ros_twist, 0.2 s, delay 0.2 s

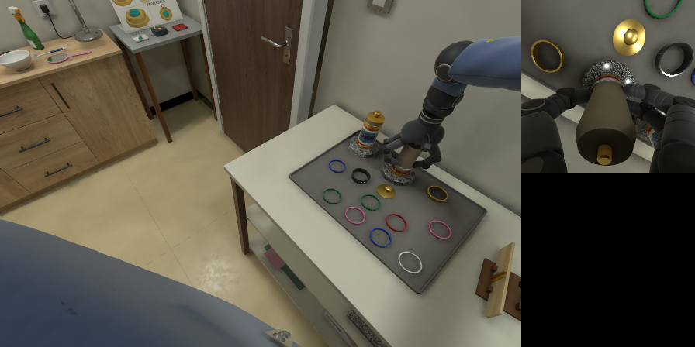R 865 44 67, 1 -3 -100, -33 94 -3, 48, tips 0 -37 161, 15 33 160, -15 35 162. Camera 118 47 704, 49 41 -77, 64 -77 0

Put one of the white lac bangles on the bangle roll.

twist: {linear: {x: 0.000, y: 0.001, z: 0.000}, angular: {x: 0.00, y: 0.00, z: 0.00}}
gripper: {position: 0.059}
thumb: {thumb_x: 0.000, thumb_y: -0.030, thumb_z: 0.031}
index: {index_x: 0.000, index_y: 0.018, index_z: 0.027}
middle: {middle_x: 0.000, middle_y: 0.011, middle_z: 0.022}
